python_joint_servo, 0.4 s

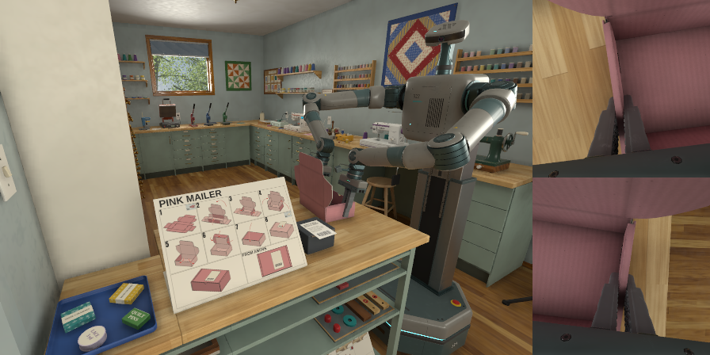R joints 88 40 -125 111 -121 56 89, 569 -235 35, 21 -2 -98, -8 -100 0, 9. L joints 70 15 -100 99 -124 78 86, 564 -9 25, 20 -1 -98, -7 -100 0, 8. Torso joints 814. Base. Camera 1344 823 544, -41 -86 -30, -90 44 -1
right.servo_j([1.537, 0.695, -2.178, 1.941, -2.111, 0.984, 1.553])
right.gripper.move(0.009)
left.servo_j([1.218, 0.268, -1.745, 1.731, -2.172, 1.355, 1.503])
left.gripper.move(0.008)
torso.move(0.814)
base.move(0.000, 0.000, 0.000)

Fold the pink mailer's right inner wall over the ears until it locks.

right.servo_j([1.508, 0.689, -2.178, 1.911, -2.122, 0.966, 1.545])
right.gripper.move(0.008)
left.servo_j([1.217, 0.270, -1.744, 1.729, -2.171, 1.349, 1.499])
left.gripper.move(0.000)
